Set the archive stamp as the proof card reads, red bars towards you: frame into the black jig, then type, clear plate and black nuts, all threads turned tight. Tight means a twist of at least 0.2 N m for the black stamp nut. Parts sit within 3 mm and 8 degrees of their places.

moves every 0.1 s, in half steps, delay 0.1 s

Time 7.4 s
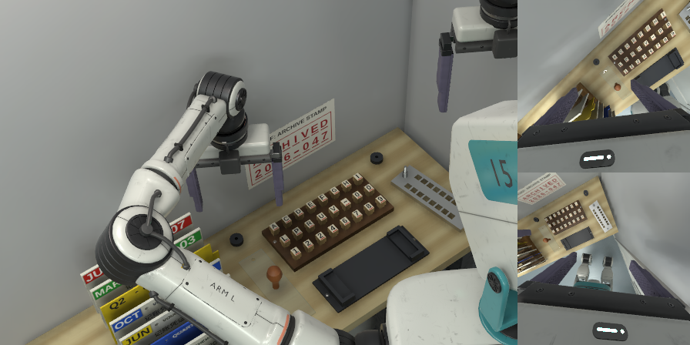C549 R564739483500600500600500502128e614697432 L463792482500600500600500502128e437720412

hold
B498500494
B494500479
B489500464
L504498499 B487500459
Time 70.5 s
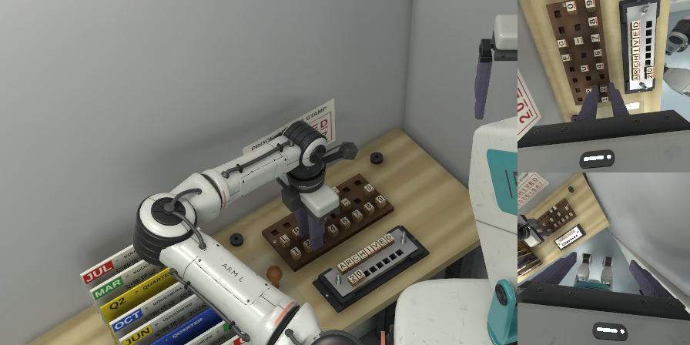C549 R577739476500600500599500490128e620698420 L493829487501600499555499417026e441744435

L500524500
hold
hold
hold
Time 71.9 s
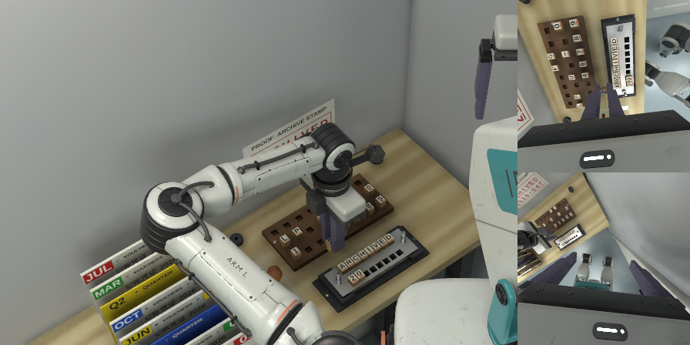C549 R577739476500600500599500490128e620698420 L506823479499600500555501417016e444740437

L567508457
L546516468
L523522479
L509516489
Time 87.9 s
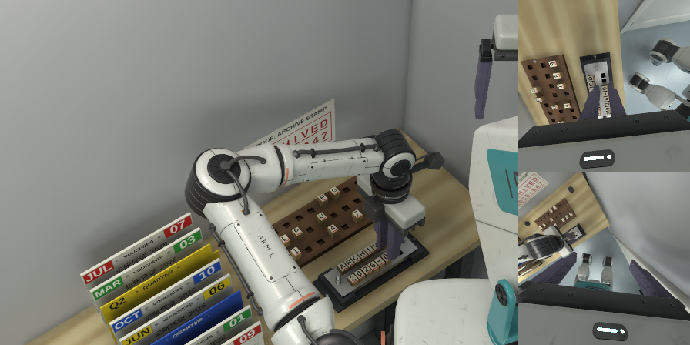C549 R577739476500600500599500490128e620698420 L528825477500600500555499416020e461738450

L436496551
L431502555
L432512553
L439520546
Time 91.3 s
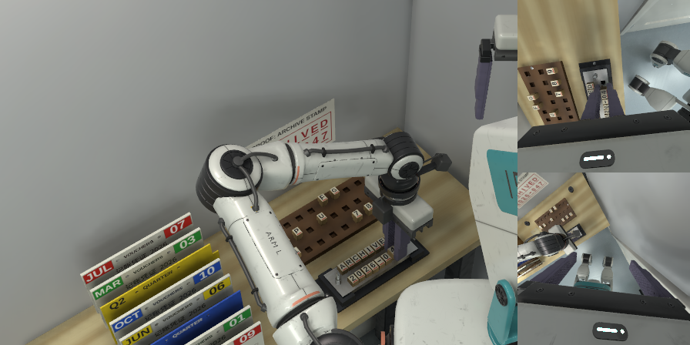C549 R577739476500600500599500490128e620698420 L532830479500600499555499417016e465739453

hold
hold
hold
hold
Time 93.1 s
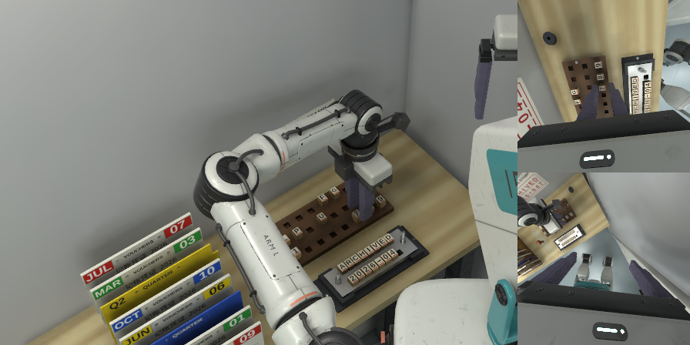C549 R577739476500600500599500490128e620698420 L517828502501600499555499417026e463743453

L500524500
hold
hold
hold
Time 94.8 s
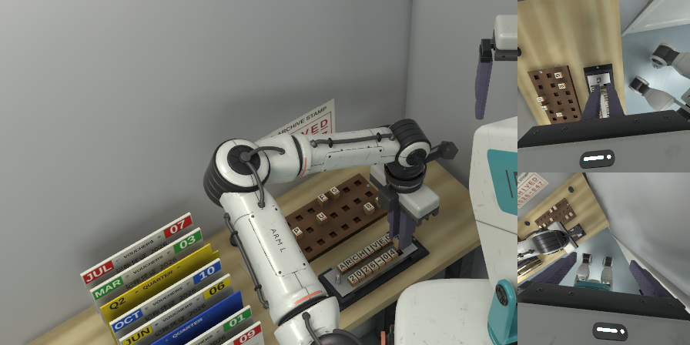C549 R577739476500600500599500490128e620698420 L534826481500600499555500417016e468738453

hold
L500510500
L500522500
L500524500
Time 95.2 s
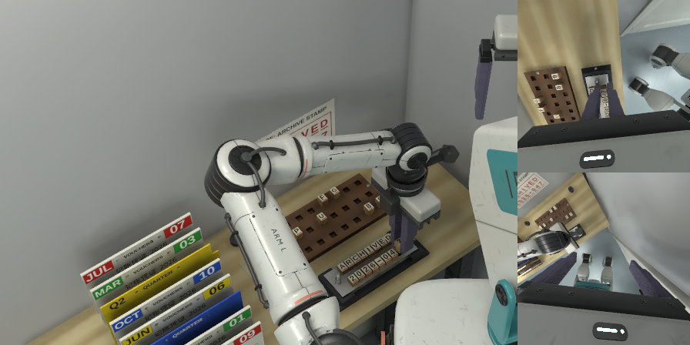C549 R577739476500600500599500490128e620698420 L535827481500600499555499417016e468738454

L500518500502502498510
L500510500502502500504
L500502500500500500500
L500500500
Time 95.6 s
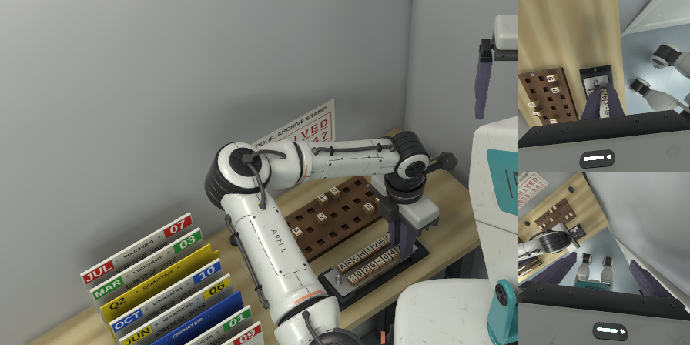C549 R577739476500600500599500490128e620698420 L535831481500600500555500416016e468740454

hold
hold
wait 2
L500476500e501484496
L494450499500496500532e492470487
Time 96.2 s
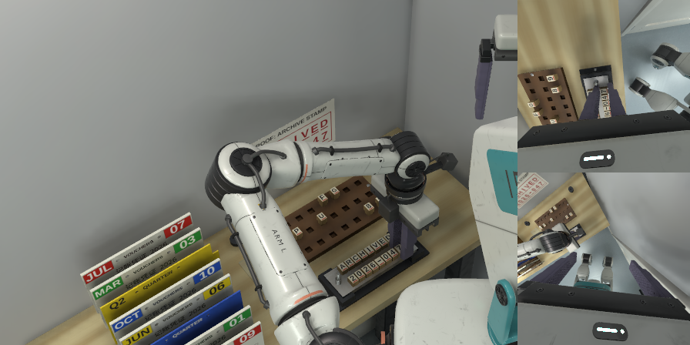C549 R577739476500600500599500490128e620698420 L535831481500600500555499416020e468740454

L461442491500480500500e464470470
L421448484500458500500e431478450
L392464480500434500500e411490435
L380480473498416500500e405502424
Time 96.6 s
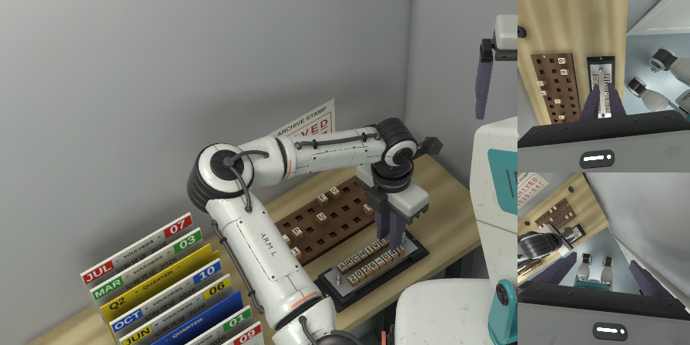C549 R578739476500600500599500490128e620698420 L529821479500600500564500423020e460734448

L375488472498408502500e406514415
L375490472498408502500e412536413
L378494474498408502500e422554413
L384498475498408502500e436552413
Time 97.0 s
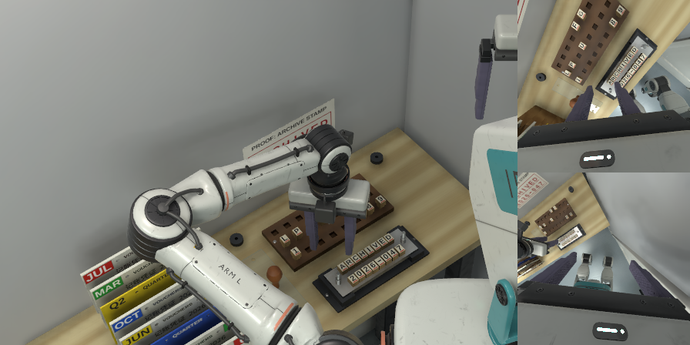C549 R577739476500600500599500490128e620698420 L502817474501600500597499476052e438738429

L402504478498412502500
L425512483498422502500
L457520492498452502500
L484524498498484502500
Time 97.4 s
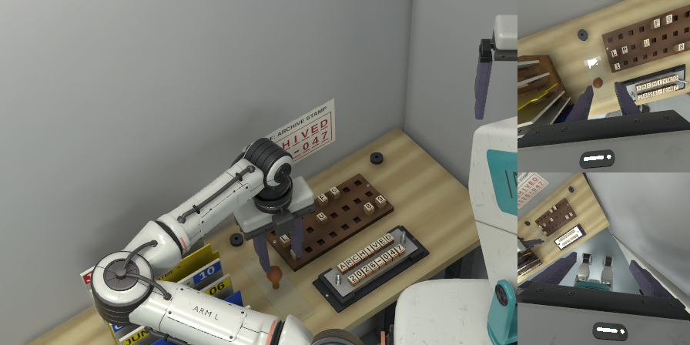C549 R577739476500600500599500490128e620698420 L478817468501600500588499548052e427749412

L496516501
hold
L500500500500500500500
L500500500
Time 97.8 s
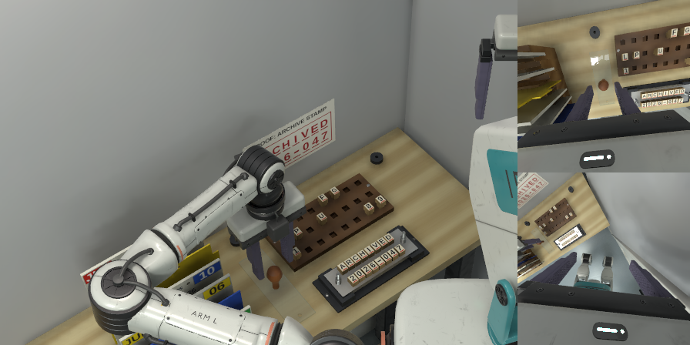C549 R577739476500600500599500490128e620698420 L476820468500600499584500555052e427751411

L500504500
L500522498
L500538498500498500500
L500538500
L500528498
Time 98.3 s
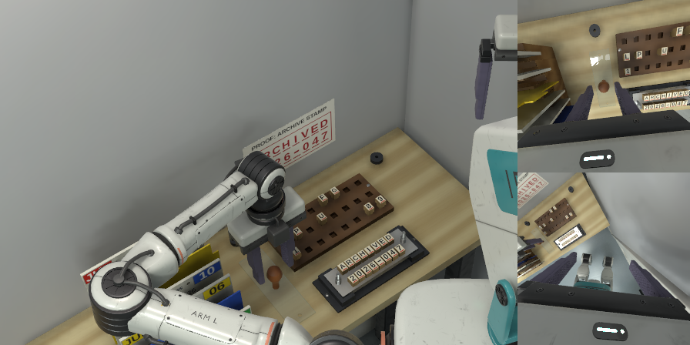C549 R577739476500600500599500490128e620698420 L476825468500600499583500555052e427752412

L500518500
L500510500502500500460
L500502500502500500460
L500500500500500500460
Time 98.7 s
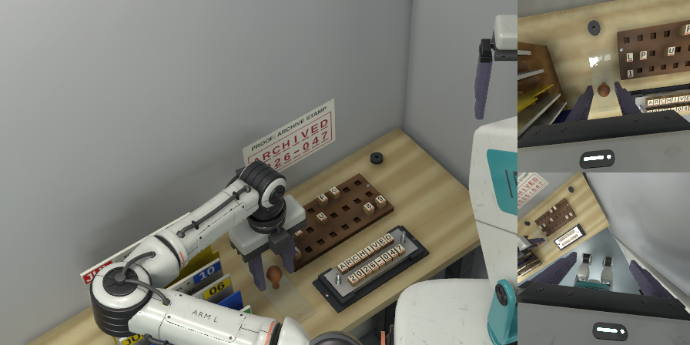C549 R577739476500600500599500490128e620698420 L476829468500600499583500555052e426753412

hold
hold
hold
hold
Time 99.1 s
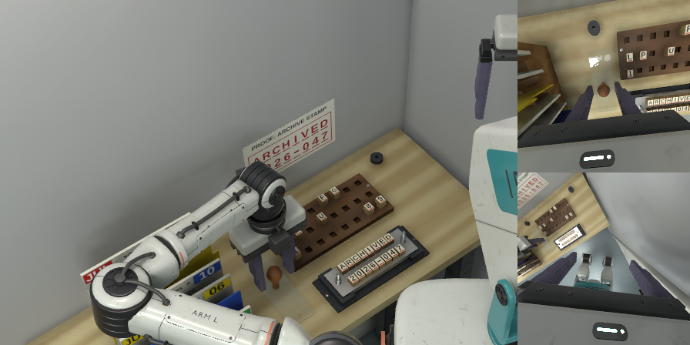C549 R577739476500600500599500490128e620698420 L476830468500600500583500555052e426753412

L500500500500500500461
hold
hold
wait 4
L502476500500516500500
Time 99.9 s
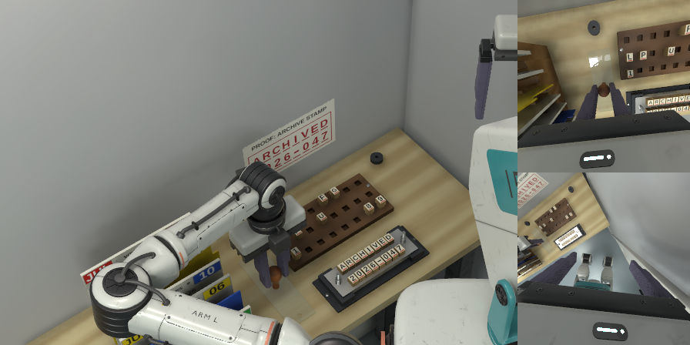C549 R577739476500600500599500490128e620698420 L476830468500600500583500555028e426753412

L510450501500534500500
L535426508500558500500
L562416512500580502500
L591430518500590502500
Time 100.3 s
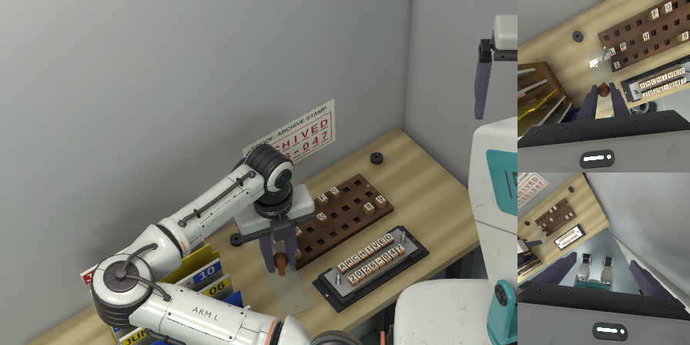C549 R577739476500600500599500490128e620698420 L481817469500600500597500524028e428750414

L612454522498592500500
L620478523498590500500
L620494523500590498500e577462583
L605510519500590498500e572478569
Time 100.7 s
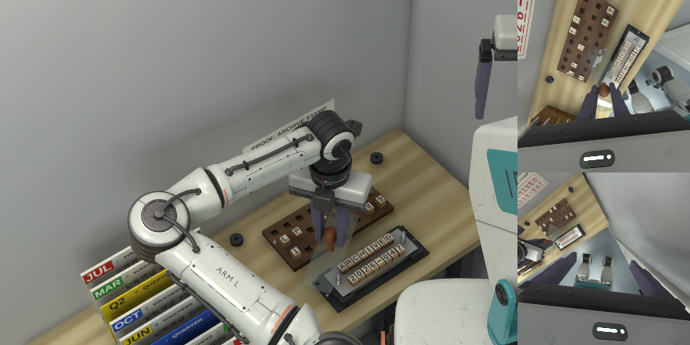C549 R577739476500600500599500490128e620698420 L505809473498600499590501456028e440738432

L583522516500582498500e555498553
L548530510502554498500e532510532
L517530506502526498500e510512513
L502518502e498508502
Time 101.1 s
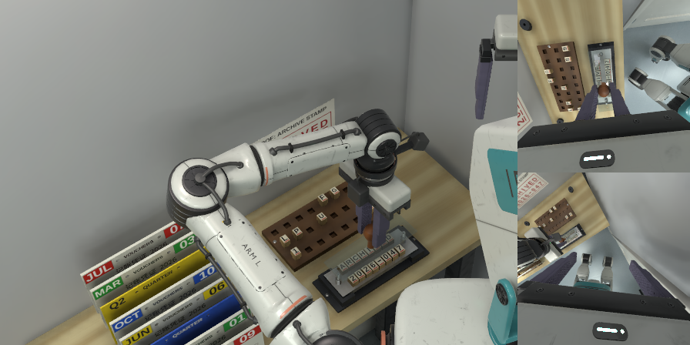C549 R577739476500600500599500490128e620698420 L521813476499600500557500418028e454736444

L498506500e498502498
hold
L500498500500500500500
hold
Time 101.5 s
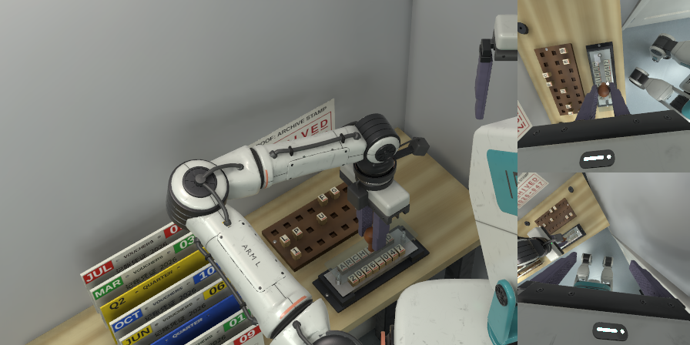C549 R577739476500600500599500490128e620698420 L521815476499600500555500417028e454737444

L500500500
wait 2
L500504500
L500508500
L500514500
L500518498
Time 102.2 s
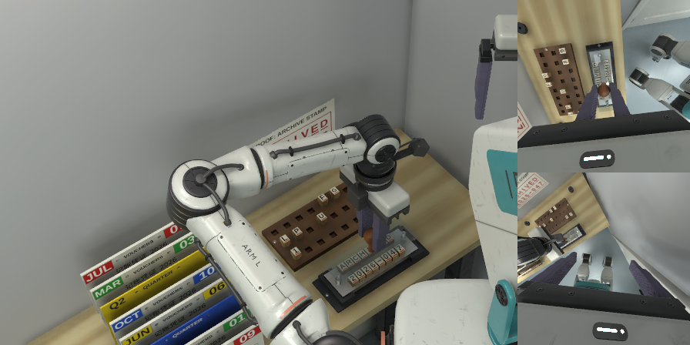C549 R577739476500600500599500490128e620698420 L521816476499600500555500416028e454738445

L500520498
L500516500
L500508502
L500502500
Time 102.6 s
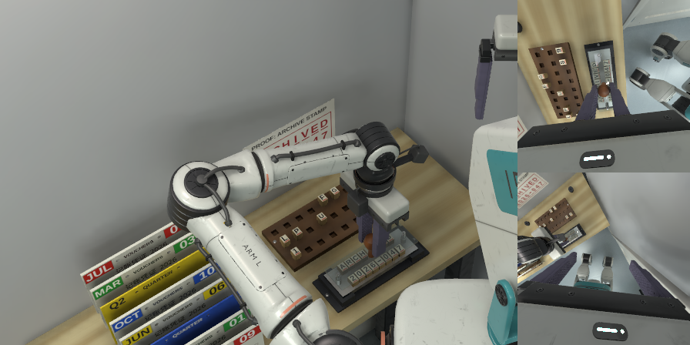C549 R577739476500600500599500490128e620698420 L521820476499600500555500416028e454739445

hold
hold
L500500500500500500516
hold
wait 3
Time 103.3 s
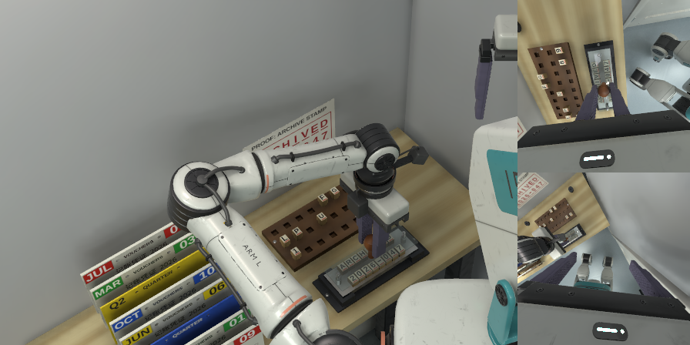C549 R577739476500600500599500490128e620698420 L520820476499600500555500416028e454740445

hold
hold
hold
L505478505500500500494
L510456517500496500500
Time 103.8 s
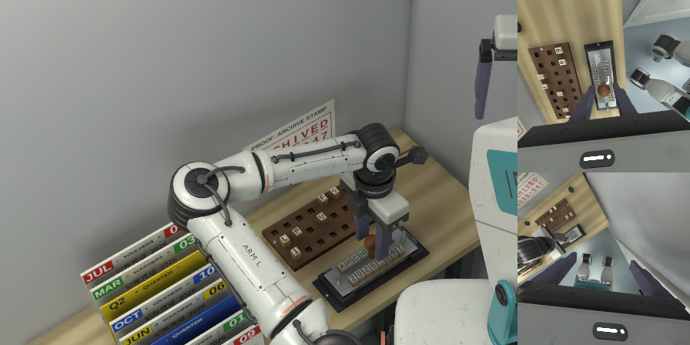C549 R577739476500600500599500490128e620698420 L521820476499600500555500416044e454740445

L517440540502482500500
L523438568506468499500e538468515
L522468592508460499500e549478524
L516504609510454499500e552500532
